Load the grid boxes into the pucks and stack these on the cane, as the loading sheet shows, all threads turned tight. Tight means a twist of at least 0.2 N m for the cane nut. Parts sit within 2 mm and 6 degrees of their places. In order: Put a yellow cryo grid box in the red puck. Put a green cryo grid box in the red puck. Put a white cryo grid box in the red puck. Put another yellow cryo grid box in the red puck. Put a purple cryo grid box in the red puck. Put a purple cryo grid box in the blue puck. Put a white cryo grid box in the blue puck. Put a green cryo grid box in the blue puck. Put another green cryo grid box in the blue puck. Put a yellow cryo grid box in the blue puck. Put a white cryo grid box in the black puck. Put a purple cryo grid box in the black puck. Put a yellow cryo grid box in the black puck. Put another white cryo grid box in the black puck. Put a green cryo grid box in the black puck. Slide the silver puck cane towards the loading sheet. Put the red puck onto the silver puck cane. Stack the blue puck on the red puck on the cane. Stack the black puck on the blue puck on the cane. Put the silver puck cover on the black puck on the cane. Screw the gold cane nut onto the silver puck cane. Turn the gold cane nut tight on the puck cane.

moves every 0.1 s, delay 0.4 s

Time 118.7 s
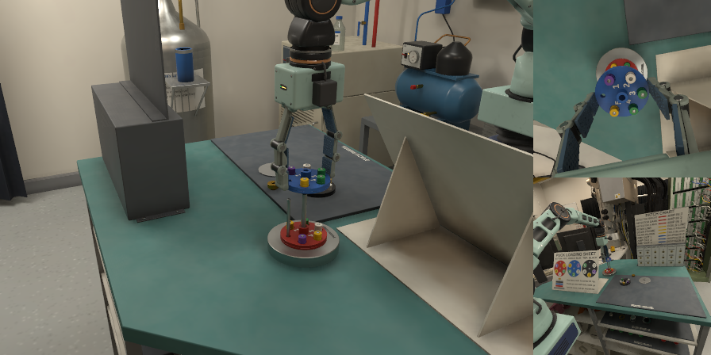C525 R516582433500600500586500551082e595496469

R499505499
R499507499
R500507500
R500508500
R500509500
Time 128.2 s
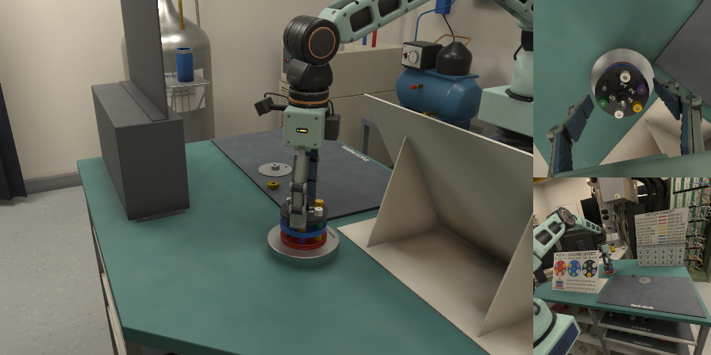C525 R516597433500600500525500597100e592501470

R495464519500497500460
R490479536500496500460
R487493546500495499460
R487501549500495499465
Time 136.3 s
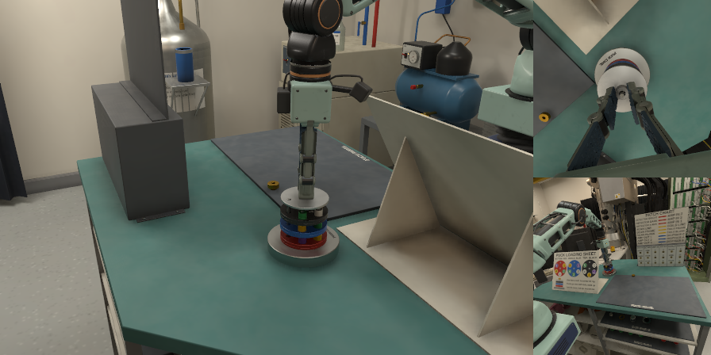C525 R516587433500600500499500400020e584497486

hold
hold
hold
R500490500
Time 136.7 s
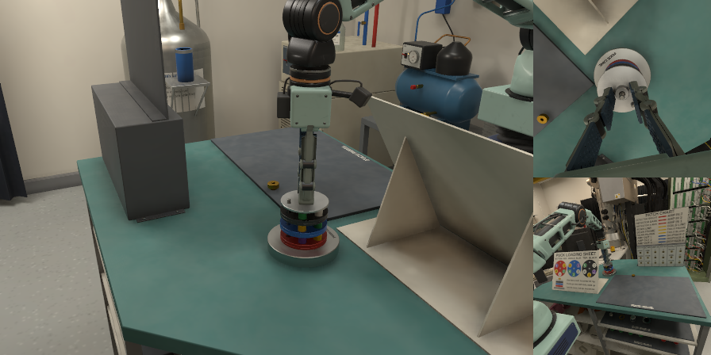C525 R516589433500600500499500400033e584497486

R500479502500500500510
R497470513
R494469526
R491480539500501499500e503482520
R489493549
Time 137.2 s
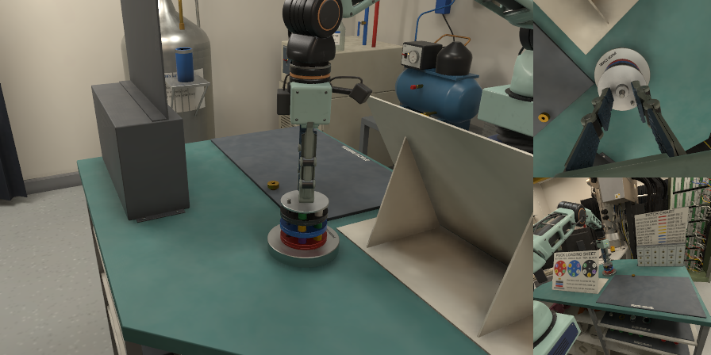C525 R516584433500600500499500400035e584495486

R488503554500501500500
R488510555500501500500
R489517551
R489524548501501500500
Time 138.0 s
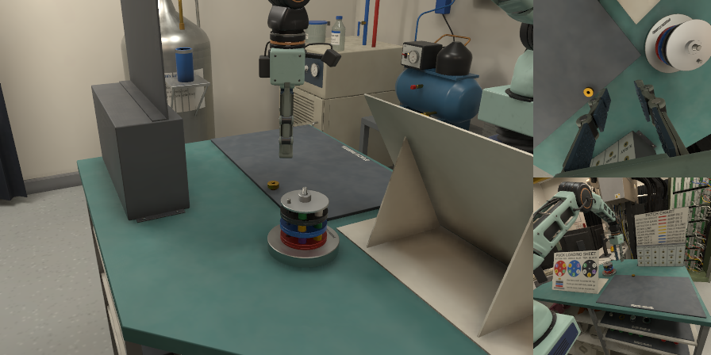C525 R508581468500600499497499400044e584485505

R495532522500501500500
R497525511
R499513503
hold
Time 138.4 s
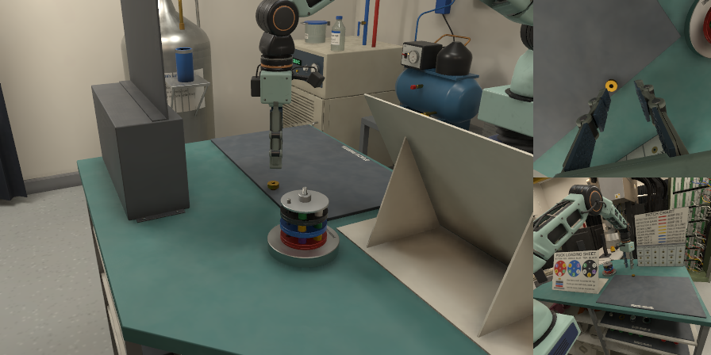C525 R503598489500600499495499400044e579491515

hold
R500500500
hold
hold
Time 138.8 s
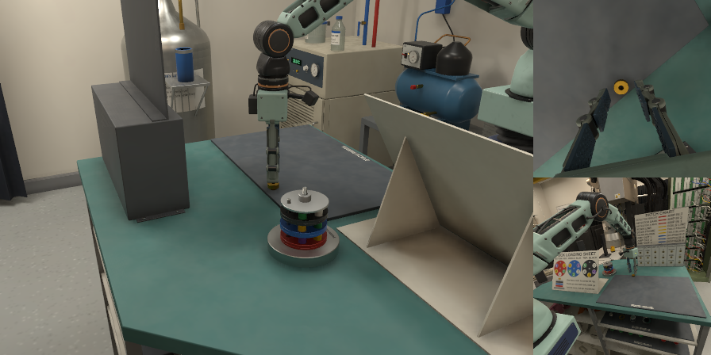C525 R503604491500600499495499400044e577494516

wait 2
R500508501
R501514502
R501516502
R500512500500500500472
R500508500
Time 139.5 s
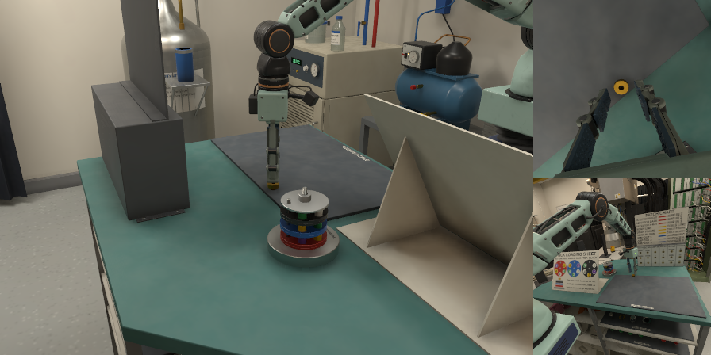C525 R503605491500600499495499400044e577495516

hold
R500501500
hold
hold
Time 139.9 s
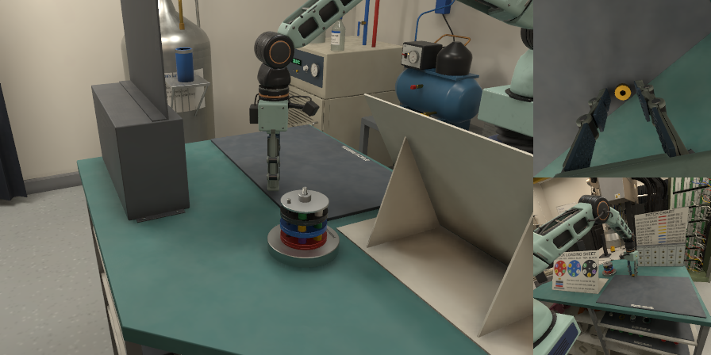C525 R503611492500600499495500400037e576498516

R500491500
R500480499
R501468491500498500500
R502462480500496500500
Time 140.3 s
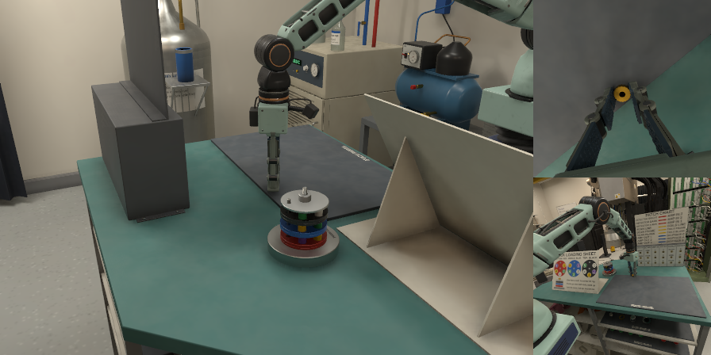C525 R503611492500600500495500400026e576498516

R503461468501495500500
R504465462501494499500
R506469457500493499500
R507472456500494500500
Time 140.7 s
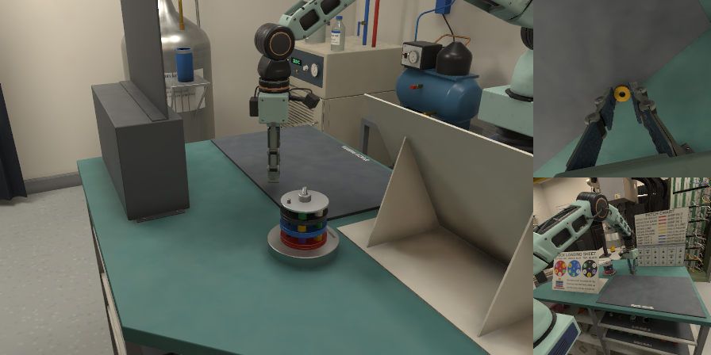C525 R503601489500600499497499400026e579492515

R509476455500494500500
R510479453500494500500
R511486451500494500500
R513492449499494500500
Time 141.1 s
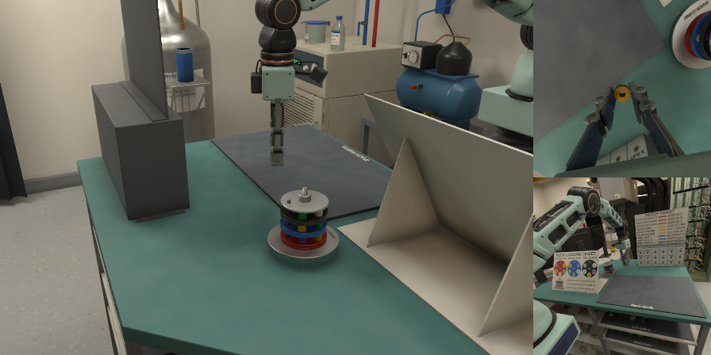C525 R505587473500600500506500400026e581489507

R515498449499493500500
R515501454500493500500
R511505465500494500500
R507506477500495500500
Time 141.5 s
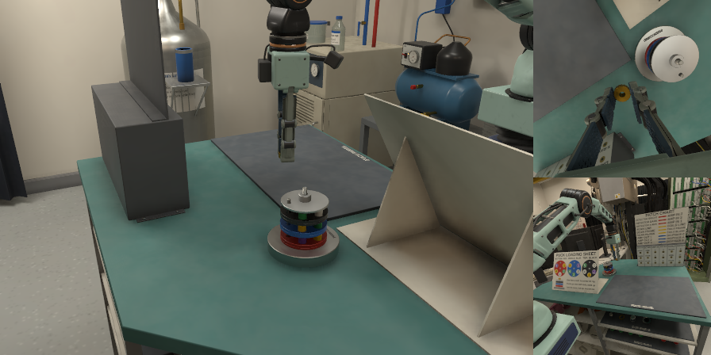C525 R509579455500600500513500401026e583489499

R504504490499497500500
hold
hold
R500500500
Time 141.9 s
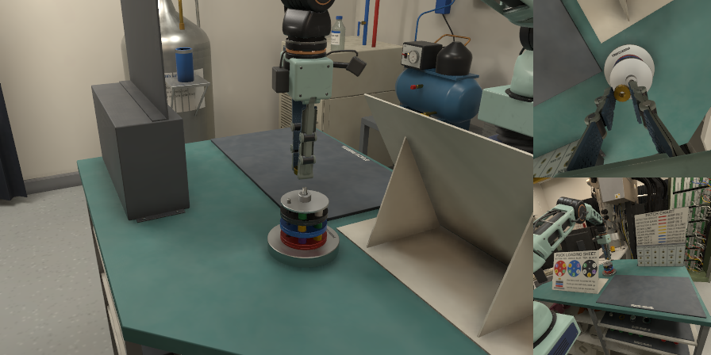C525 R515579436500600500523500403026e584494488

R500501499
R500503499
R499505500
R499507500
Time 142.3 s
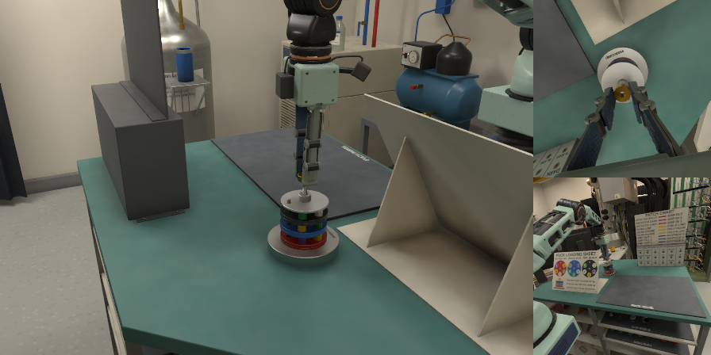C525 R516580433500600500526500403026e584495487

R500507500
R500507500
R500506501
R500504500
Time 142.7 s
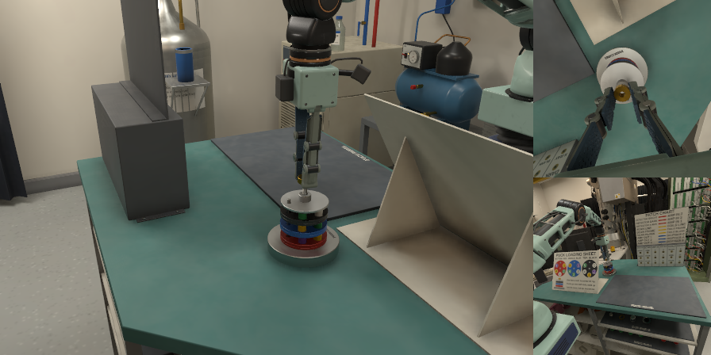C525 R516582433500600500526500403026e584496487

R500502500
hold
hold
R500502500500507500500
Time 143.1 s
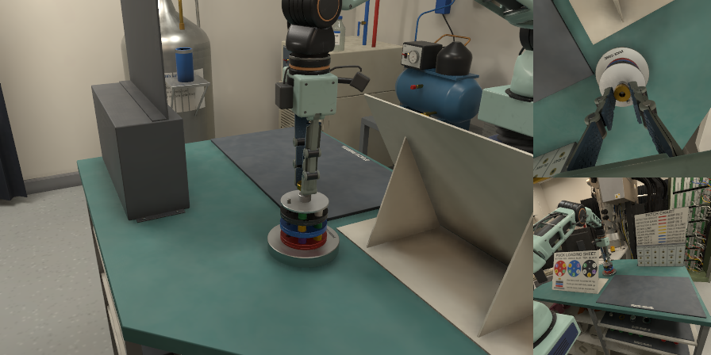C525 R516584433500600499526499403025e584496487

R500502500500514500500
R500501500500517500500
R500501500500518500500
R500501500500518500500
R500501500500520500500
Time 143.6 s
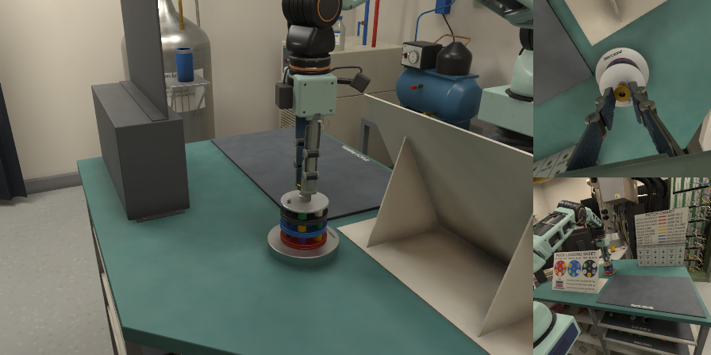C525 R516584433500600499516499401025e584496487

R500501500500533500500
R500501500500545501500
R500501500500550501500
R500500500500552500500
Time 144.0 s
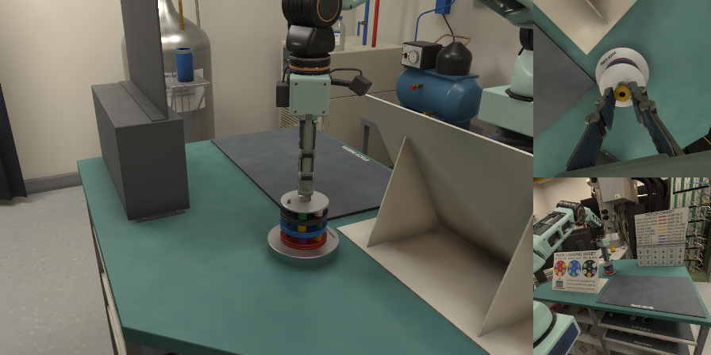C525 R516584433500600499492499400025e584496486

R500500500500553500500
R500500501500553501500
R500500501500552501500
R500500501500552500500
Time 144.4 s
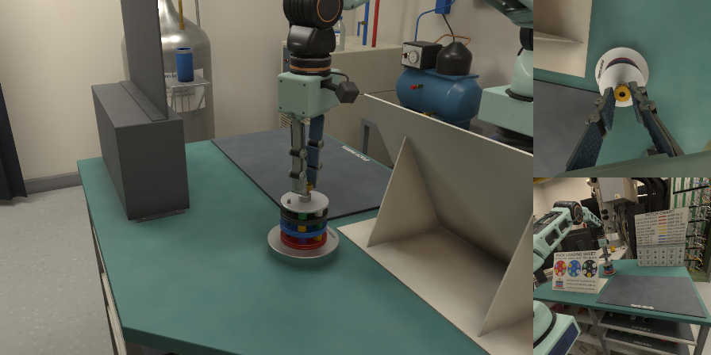C525 R516584433500600500426500433025e586495483

R500500501500553500500
R500500501500553501500
R500500501500553501500
R500499501500553500500
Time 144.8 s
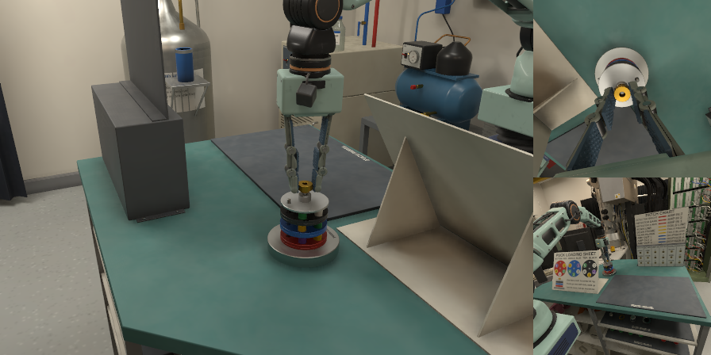C525 R516585433500600500400500496025e588494481

R500499501500553500500
R500499500500553501500
R501499500500553501500
R501499500500552501500
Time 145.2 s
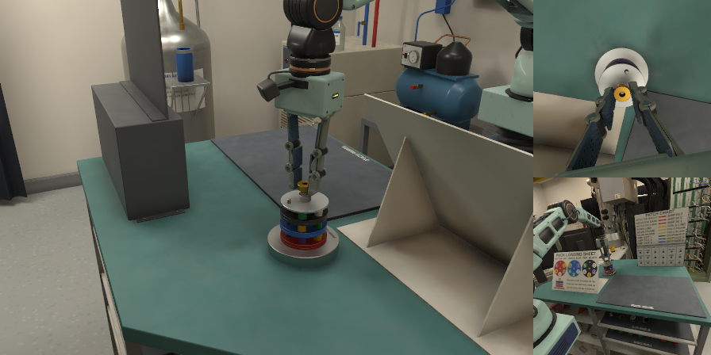C525 R516585433500600500434500575025e590495477

R500499500499553500500
R500499500499554500500e506503490
R500499500500553501500
R501499500500552501500
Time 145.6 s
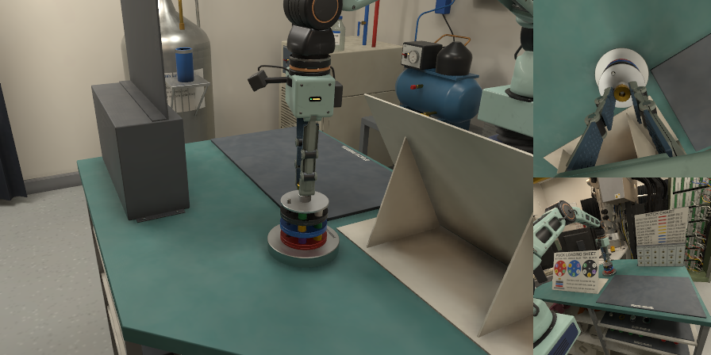C525 R516585433500600500497500600025e592495475

R500498500500553501500
R500498500500552501500
R500498500500552501500
R500498500499553501500
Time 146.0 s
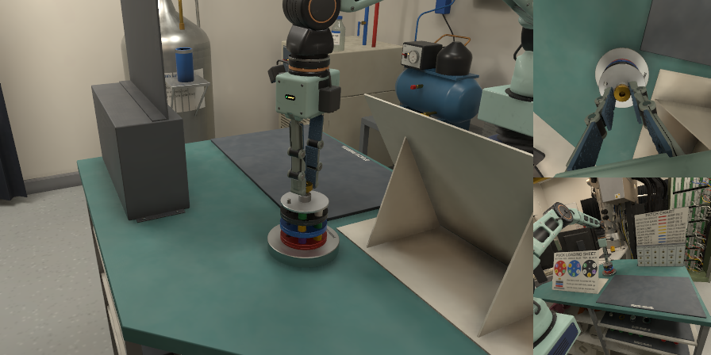C525 R516585433500600500576500565025e594497470

R500498499499553501500
R500498499500549501500
R500498499500531501500
hold
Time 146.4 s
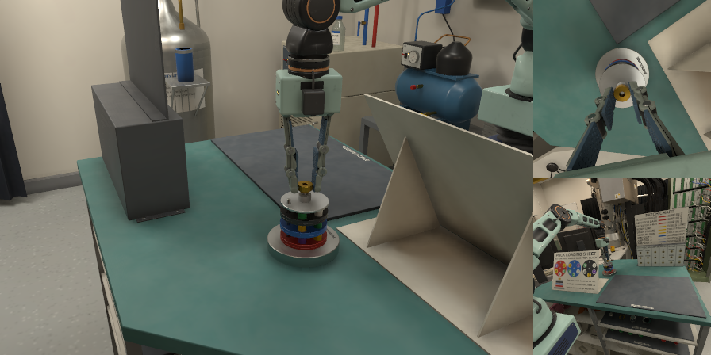C525 R516585433501600500600499491025e595498468

hold
hold
R500498499500500500510
hold
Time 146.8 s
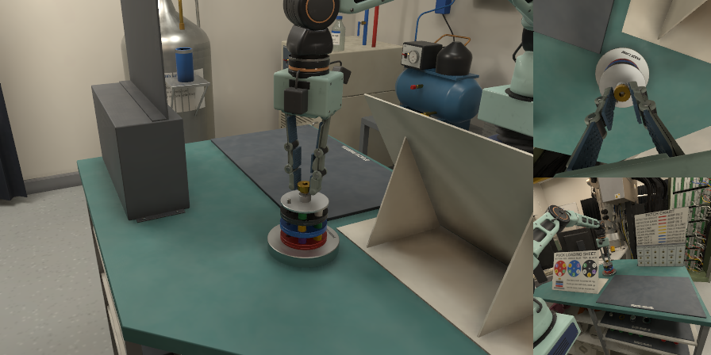C525 R516585433501600500585499447025e596499466

hold
hold
hold
hold
R500501501
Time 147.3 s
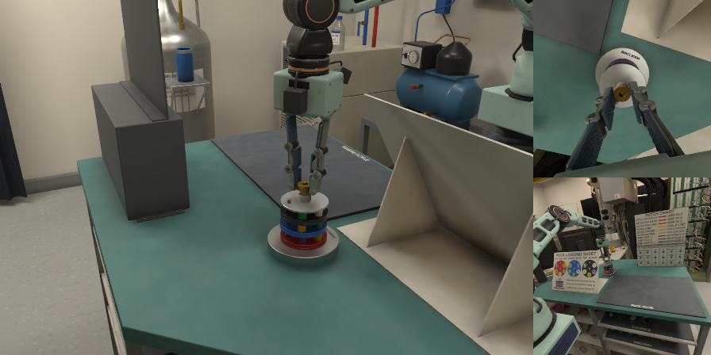C525 R516585433501600500585499447025e596499466

hold
R500500501501488500500
R500500501501467500500
R500500500500453500500
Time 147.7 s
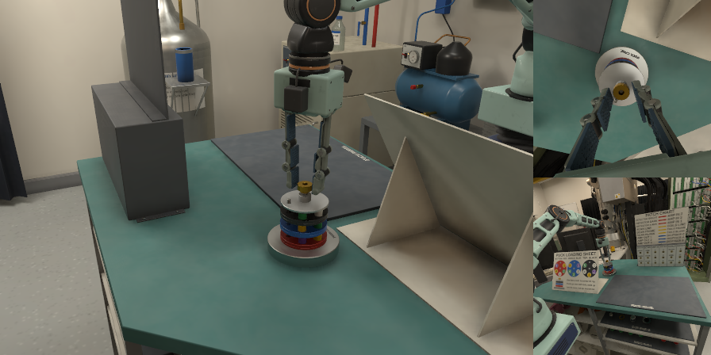C525 R516584433500600500585499447036e596499466

R500500500500449500500
R500501500500447500500
R500501500500447499500
R500500500501448499500
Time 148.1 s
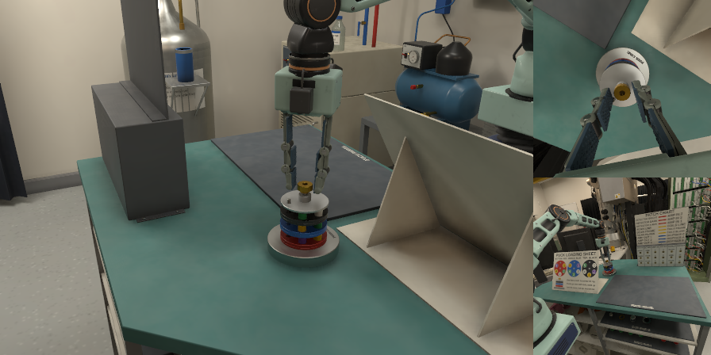C525 R516584433500600500597500476036e596498467

R500499500501448500500
R501500500500448500500
R500500500500447499500
R499500500500447499500
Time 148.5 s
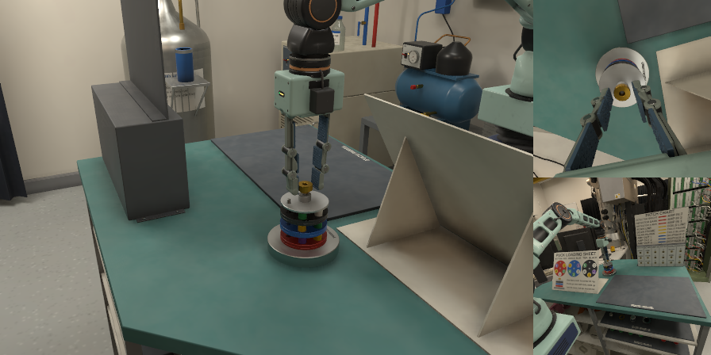C525 R516585433500600501580500560036e594497470

R500500500500448500500
R501500501500449500500
R501500500501448500500
R499501500501448499500
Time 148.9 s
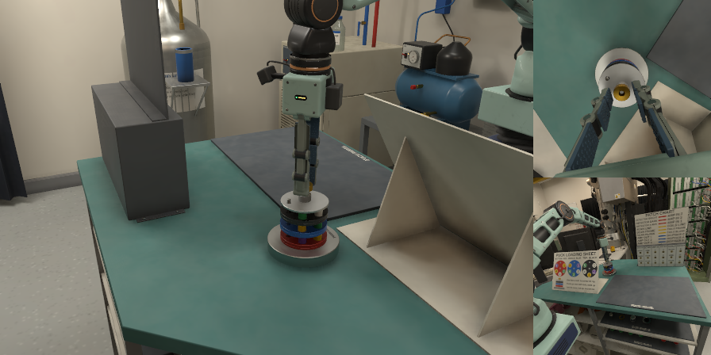C525 R516584433500600500523500597036e593495473

R500501499500448499500
R500500500500448499500
R500499500500448500500
R500500500501448500500
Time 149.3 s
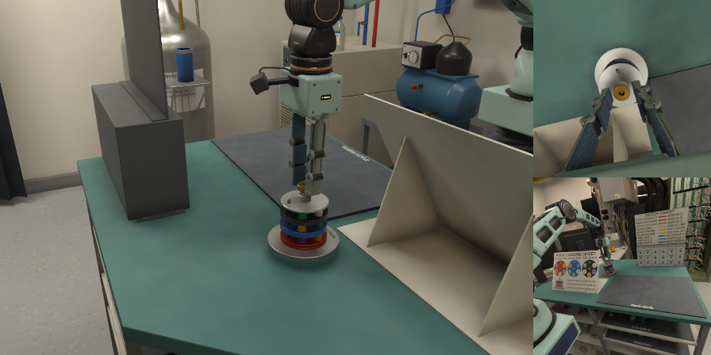C525 R516585433500600500440500580036e590494477

R500501500501449500500
R500501500500448500500e497501504
R500500500500448499500
R500499500500447499500
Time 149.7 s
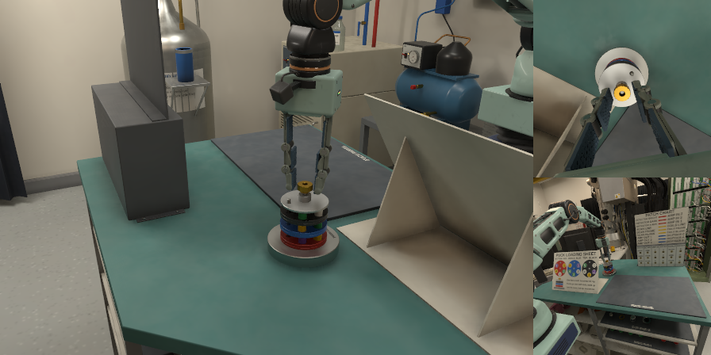C525 R516585433500600500403500523036e589494479

R500500501500447500500
R500501501500448500500
R500500500501447500500
R500500499501460500500
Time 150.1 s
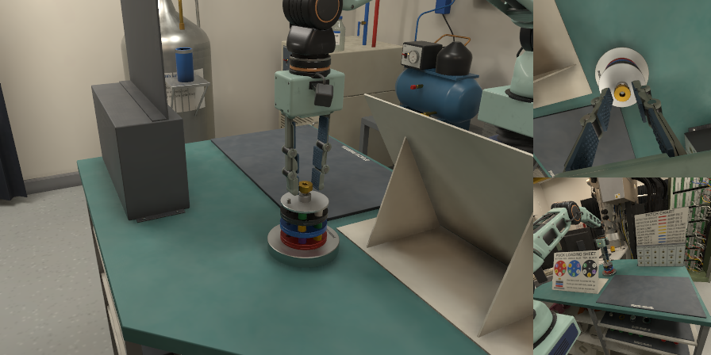C525 R516584433500600500420500440036e587495482

R500501499500481500500
hold
hold
R500500500500500500480
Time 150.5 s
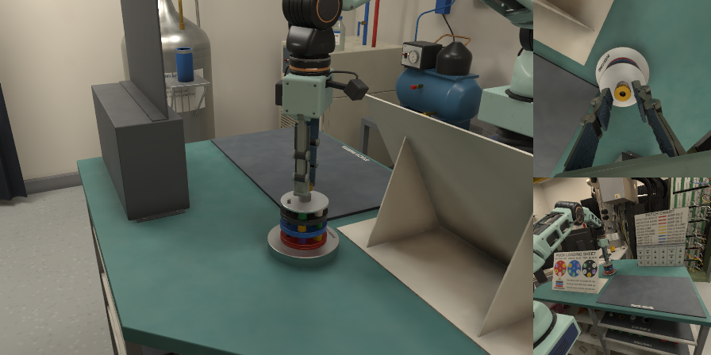C525 R516585433500600500480500402036e585496485

hold
hold
hold
hold
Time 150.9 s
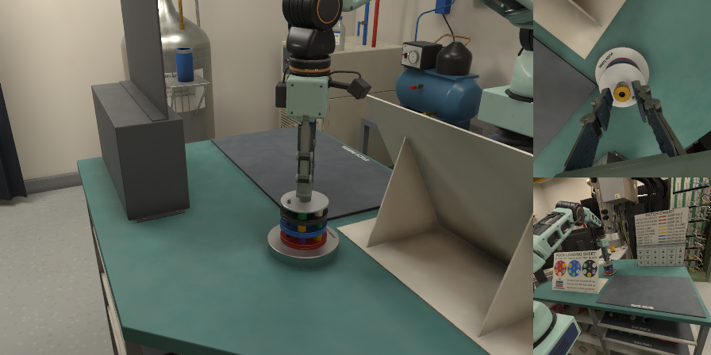C525 R516585433500600500484500401034e585496485

hold
R500500500500504500500
R500500500500522500500
R500500500500541500500
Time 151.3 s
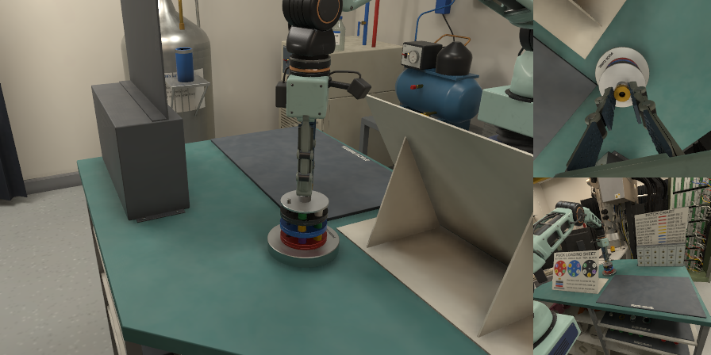C525 R516585433500600500484500401025e585496485

R500500500500550500500
R500499500500553501500
R500499500500553501500
R500499500499553501500
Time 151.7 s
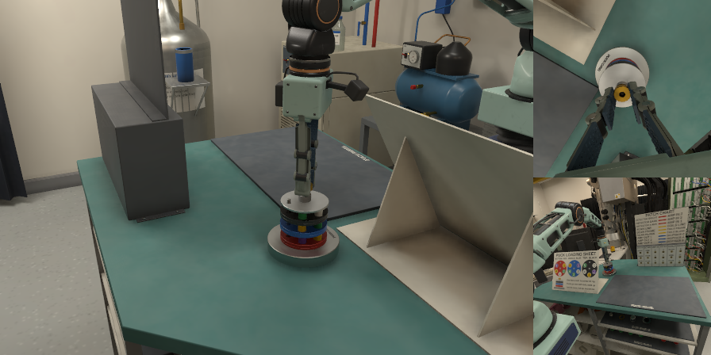C525 R516585433500600500463500407024e585496484

R500499500499552501500
R500499500500552501500
R500499500500552501500
R500499500500552501500
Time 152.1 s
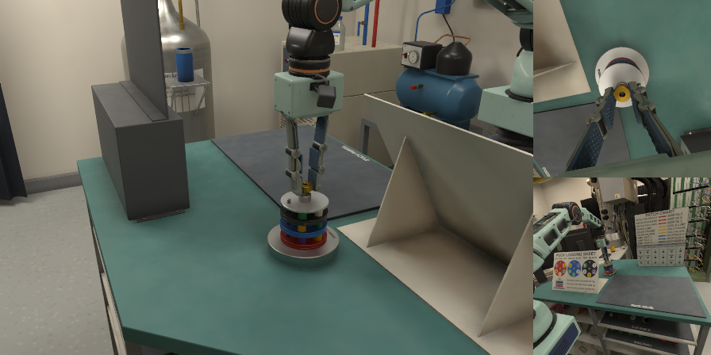C525 R516585433500600500405500470024e587495481

R500499500500553501500
R500499500500553501500
R501498500500552501500
R501498500500552501500
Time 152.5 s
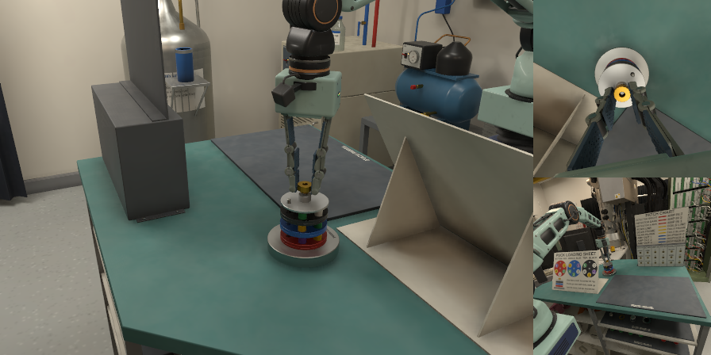C525 R516585433500600500411500546024e589495478

R501498500500551501500
R500498500500552501500
R500498500500553501500
R501498500500552501500
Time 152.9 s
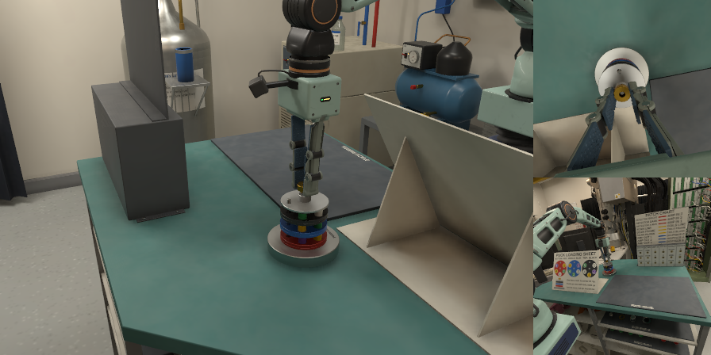C525 R516585433500600500461500592024e591495476

R501498500500552501500
R501498500500552501500
R500498500500553501500
R500497500500553501500
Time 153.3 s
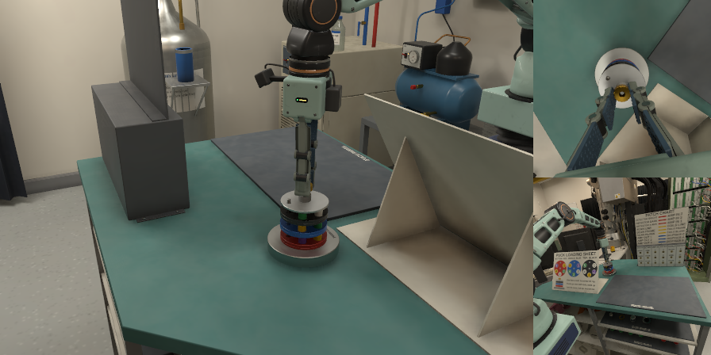C525 R516585433500600500546500589024e593496472

R500497500499553501500
R501497500499553501500
R500497500500553501500
R500497499500549501500
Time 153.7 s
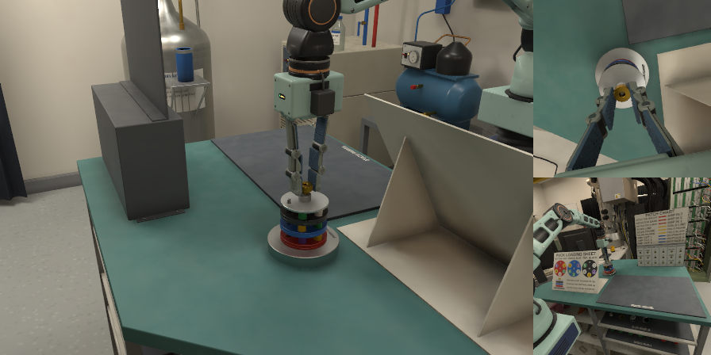C525 R516586433501600501595499530024e594498469

R500497500500531501500
R500497500500511501500
Re503499496
hold
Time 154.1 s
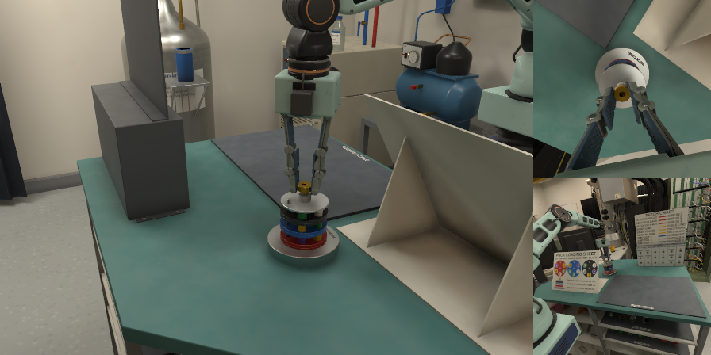C525 R516586433501600500590499456024e595499467

hold
R500497500500500501512
hold
hold
